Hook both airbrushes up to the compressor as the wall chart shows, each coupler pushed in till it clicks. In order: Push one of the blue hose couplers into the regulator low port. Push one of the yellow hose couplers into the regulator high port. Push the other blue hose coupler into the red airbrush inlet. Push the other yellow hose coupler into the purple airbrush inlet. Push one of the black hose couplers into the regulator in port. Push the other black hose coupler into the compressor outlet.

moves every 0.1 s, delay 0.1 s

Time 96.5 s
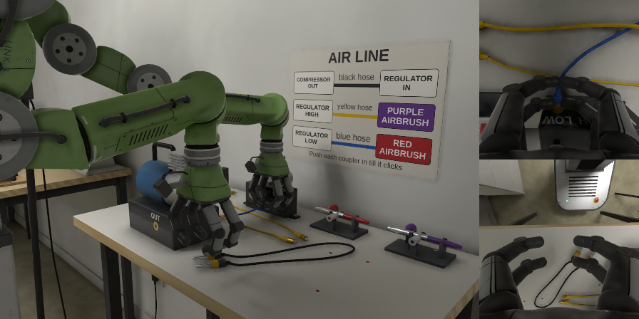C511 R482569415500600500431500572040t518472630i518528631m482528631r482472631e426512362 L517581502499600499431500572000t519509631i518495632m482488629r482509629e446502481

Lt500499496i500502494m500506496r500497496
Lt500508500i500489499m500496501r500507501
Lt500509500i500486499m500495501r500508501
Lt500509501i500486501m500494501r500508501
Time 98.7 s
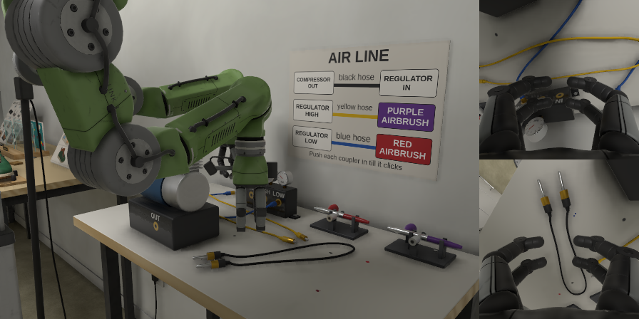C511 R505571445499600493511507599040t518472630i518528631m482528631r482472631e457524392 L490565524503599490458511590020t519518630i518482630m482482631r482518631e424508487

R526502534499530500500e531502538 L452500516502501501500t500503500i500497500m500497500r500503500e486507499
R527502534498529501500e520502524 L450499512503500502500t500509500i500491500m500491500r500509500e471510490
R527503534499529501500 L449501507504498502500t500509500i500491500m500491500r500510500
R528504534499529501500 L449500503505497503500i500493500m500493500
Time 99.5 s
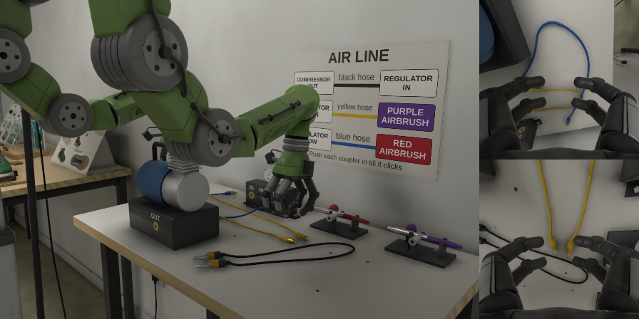C511 R526575472490599492579513560040t518472630i518528631m482528631r482472631e480521418 L450565529499600502454498589039t519528631i518472631m482472631r482528631e400516474

R507501509501509500500 L453501479506496504500
R503501504501504500500 L456501474506496504500
R501500500501501499500 L458502470506496504500
L461503466504496504500
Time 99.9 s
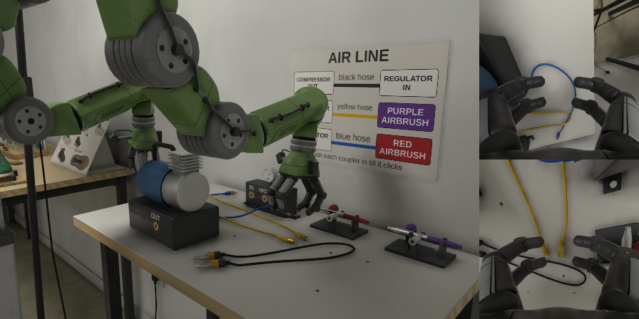C511 R529576476488599493585514550040t518472630i518528631m482528631r482472631e485518423 L430565520494599511449488585040t519528631i518472631m482472631r482528631e385517459

L464503464502496503500
Re500499500 L469503461499494500500e467491466
Re500498500 L475503458497492498500e469493469
Re500498500 L486504458494491495500e474495477
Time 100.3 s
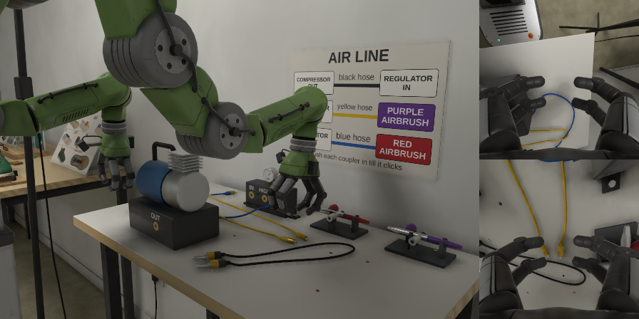C511 R529575476489599493586513550040t518472630i518528631m482528631r482472631e485518423 L414567501492599511441486580040t519528631i518472631m482472631r482528631e365513439

Re500498500 L495505460492490494500e479496484
L501504469492492495500
L503502480494495496500
L502501490497497497500
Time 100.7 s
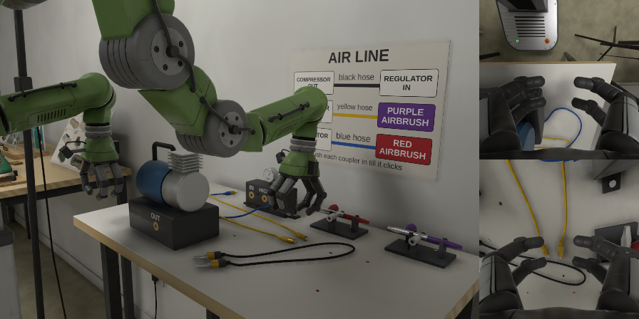C511 R529575476489599493586513550040t518472630i518528631m482528631r482472631e485518423 L413568488498600502432497574040t519528631i518472631m482472631r482528631e359511435

hold
hold
L500500499
hold
hold
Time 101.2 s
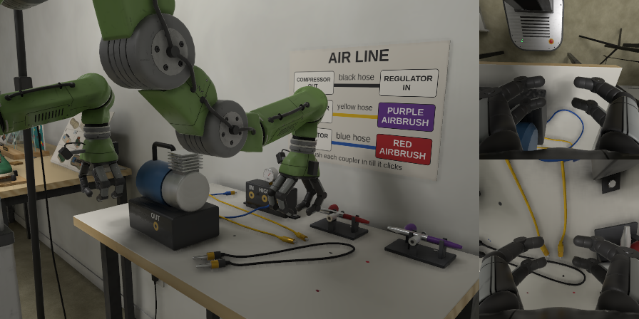C511 R529576476489599493586513550040t518472630i518528631m482528631r482472631e485518423 L414568487500600500431500572040t519528631i518472631m482472631r482528631e358511434

R496499497501497499500
R492499493502492498500
R486499489503487497500
R483499487503484496500
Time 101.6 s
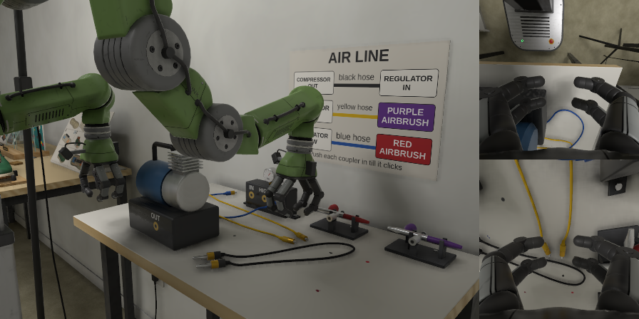C511 R526575474493600495580509560040t518472630i518528631m482528631r482472631e480520419 L414568487500600500431500572040t519528631i518472631m482472631r482528631e358511434

R482501487503482496500
R483502488504483496500
R487503490503487497500
R492502493502491499500
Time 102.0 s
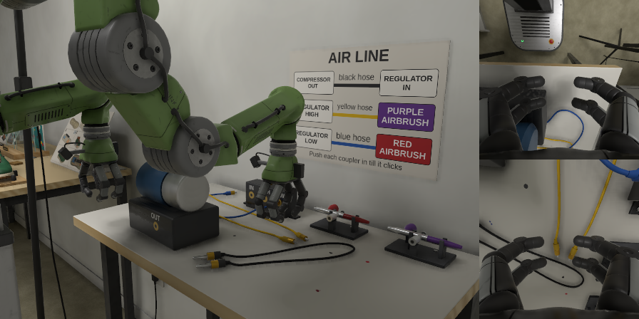C511 R519576469500600500563501577040t518472630i518528631m482528631r482472631e472524410 L414568487500600500431500572040t519528631i518472631m482472631r482528631e358511434

R496501497
R498500499500499500500
hold
hold
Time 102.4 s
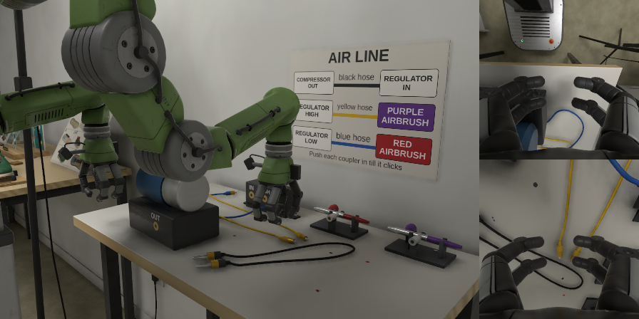C511 R518576468500600500560500580040t518472630i518528631m482528631r482472631e471524409 L414568487500600500431500572040t519528631i518472631m482472631r482528631e358511434

hold
hold
R501508499500498500500t500506501i500495500m500495500r500505500
R503516499500496500500
R504518499500496500500t500505500i500495500m500495500r500505500
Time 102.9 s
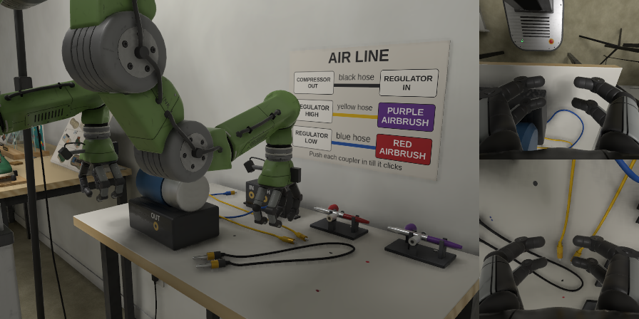C511 R519580468500600500558500582032t518476631i518525631m482525631r482476631e471525409 L414568487500600500431500572040t519528631i518472631m482472631r482528631e358511434

R503517500501497500500i500495500m500495500r500505500
R501516499501498499500
R500513499t500502500
R499511499t500499500i500497499m500497499r500503499
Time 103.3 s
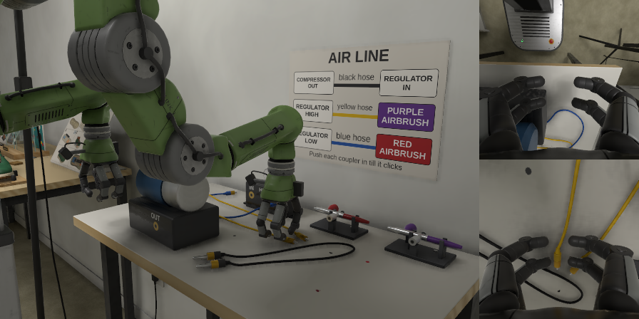C511 R520587468500600500555500583025t518479631i518520631m482520631r482480631e471526408 L414568487500600500431500572040t519528631i518472631m482472631r482528631e358511434

R499508500500500500500t500503498i500492497m500492497r500508497
R499505499t500499500i500499500m500499500r500501500
Rt500501500i500502501m500503501r500497501
Rt500500502i500505502
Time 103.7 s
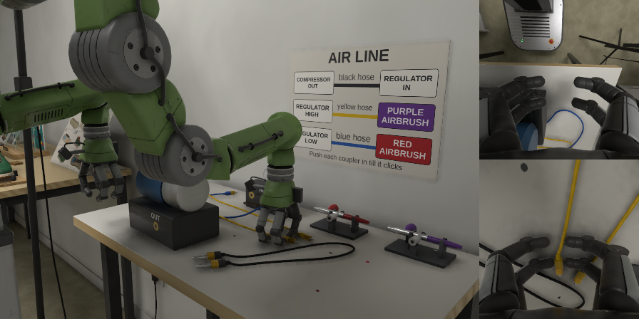C511 R520589468500600500555500583020t518480629i518516629m482516629r482484629e471526408 L413568487500600500431500572040t519528631i518472631m482472631r482528631e358511434

Rm500505502r500495502
Ri500504502
Rr500497501
Ri500503501r500497501
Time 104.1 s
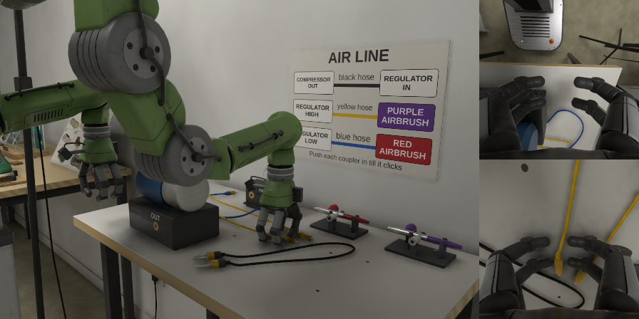C511 R520589468500600500555500583022t518481630i518519630m482520630r482480630e471526408 L413568487500600500431500572040t519528631i518472631m482472631r482528631e358511434

Ri500503501m500503501
hold
hold
hold
Rm500501501
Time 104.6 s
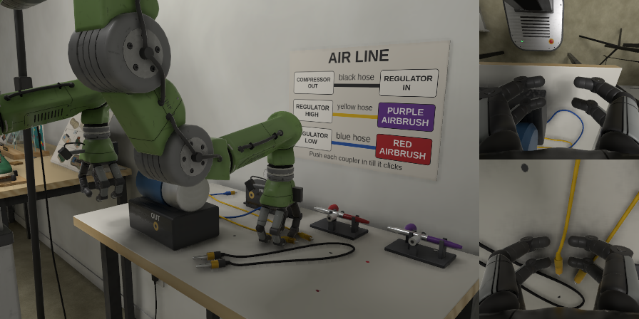C511 R520589468500600500555500583024t518480631i518520630m482521630r482480630e471526408 L413568487500600500431500572040t519528631i518472631m482472631r482528631e358511434

R500502499r500499501
R500501499
Rt500504501i500496501m500496501r500504501
Rt500504500i500495500m500495500r500505500
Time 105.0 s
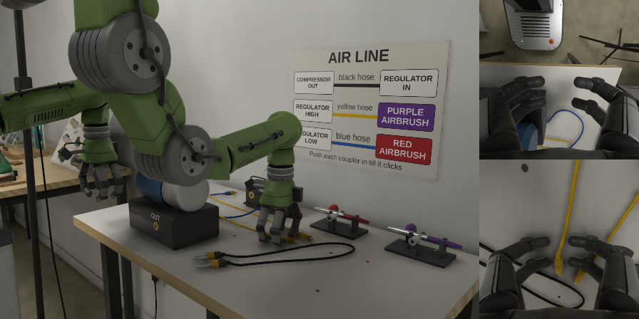C511 R520589468500600500555500583024t518481631i518521631m482521631r482479631e471526408 L414568487500600500431500572040t519528631i518472631m482472631r482528631e358511434

Rt500504500i500495500m500495500r500505500
Rt500503500i500495500m500495500r500505500
Ri500495500m500495500r500505500
Rt500502500i500495500m500495500r500505500
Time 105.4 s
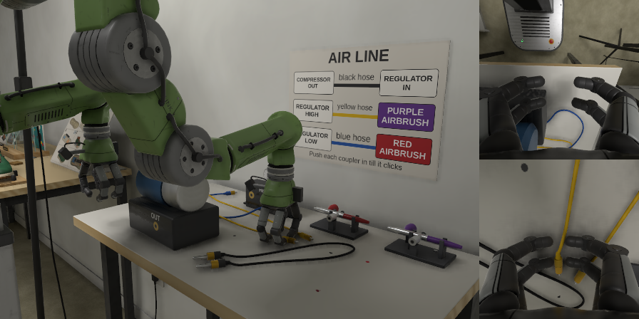C511 R520589468500600500555500583014t518485631i518516631m482516631r482485631e471526408 L414568487500600500431500572040t519528631i518472631m482472631r482528631e358511434

Rt500503500i500495500m500495500r500505500
Rt500504500i500495500m500501500r500499500
Rt500504500i500495500m500501500
Rt500504500i500494500r500500499
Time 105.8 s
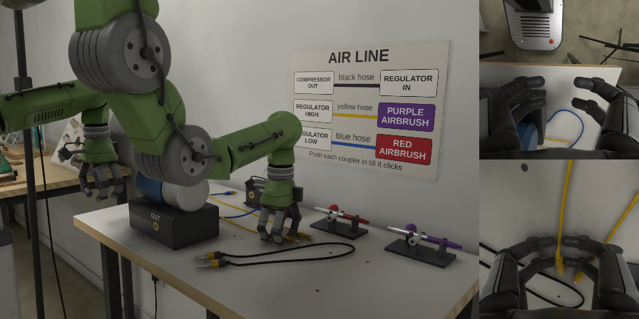C511 R520589468500600500555500583004t518489631i518510631m482513631r482487631e471526408 L414568487500600500431500572040t519528631i518472631m482472631r482528631e358511434

Rt500504500i500495500
Rt500504500i500494500
Rt500505499i500494499
Rt500504497i500493496m500493497r500506498
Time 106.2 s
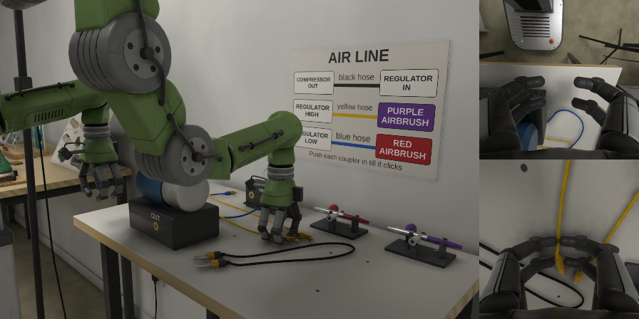C511 R520589468500600501555500583000t518491632i518508632m482514631r482486631e471526408 L414568487500600500431500572040t519528631i518472631m482472631r482528631e358511434

Rt500511492i500483488m500483490r500517491
Rt500517486i500474479m500475482r500525483
R500499499t500518486i500473477m500474481r500526481
R500493499i500473478m500475482
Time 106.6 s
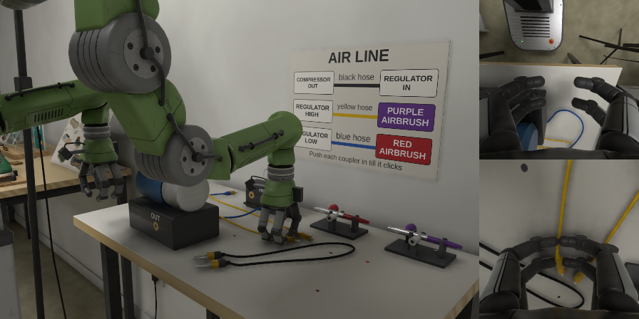C511 R520589468500600500555500583000t518493630i518507631m482511629r482488630e471526408 L414568487500600500431500572040t519528631i518472631m482472631r482528631e358511434

R500486499r500525482
R499480499
R499479500
R499482500
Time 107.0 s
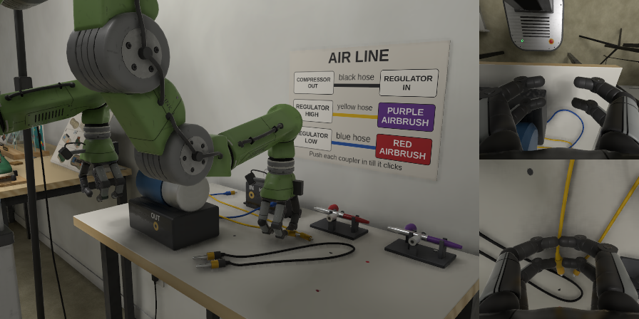C511 R520582468500600500555500583000t518493630i518506630m482510629r482488629e471525408 L414568487500600500431500572040t519528631i518472631m482472631r482528631e358511434

R500488500
R501494500
hold
hold
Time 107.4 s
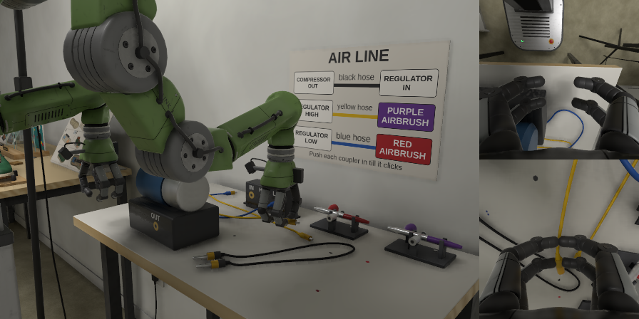C511 R520578468500600500555500583000t518493630i518506630m482510629r482488629e471525409 L414568487500600500431500572040t519528631i518472631m482472631r482528631e358511434

hold
hold
hold
R499499500
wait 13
R496498505500496500500
R492495511499491500500
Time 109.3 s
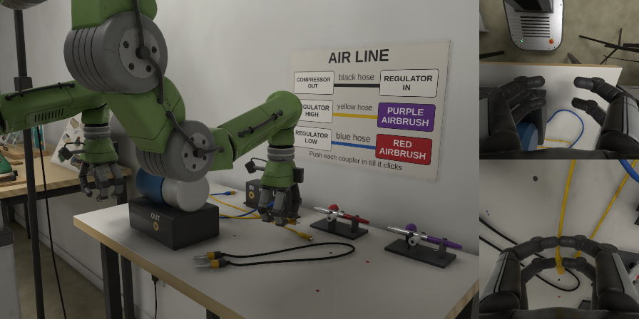C511 R520578468500600500555500583000t518493630i518506630m482510629r482488629e471525409 L414568487500600500431500572040t519528631i518472631m482472631r482528631e358511434

R486492520498484500500
R482490527497479500500
R478489534496474499500
R476490538496470499500
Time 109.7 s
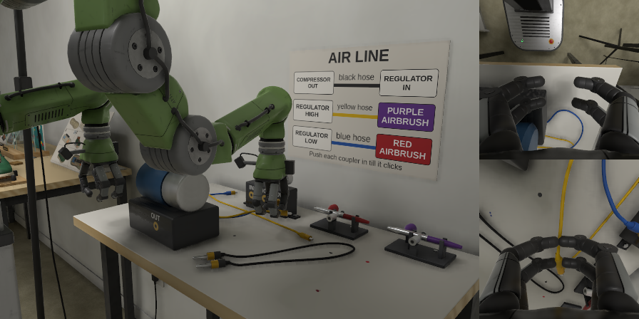C511 R513575478501600496530503595000t518493630i518506630m482510629r482489629e472521417 L414568487500600500431500572040t519528631i518472631m482472631r482528631e358511434

R476492538496469498500
R478496535496469498500
R481503530497468498500
R485508526498469497500
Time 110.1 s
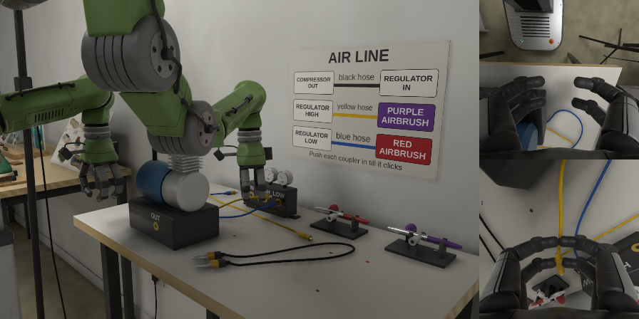C511 R504573495507599491483510598000t518493630i518506630m482510629r482489629e471517430 L414568487500600500431500572040t519528631i518472631m482472631r482528631e358511434

R491513520498472497500
R496516516499476497500
R502514512500483498500
R505509509500490499500
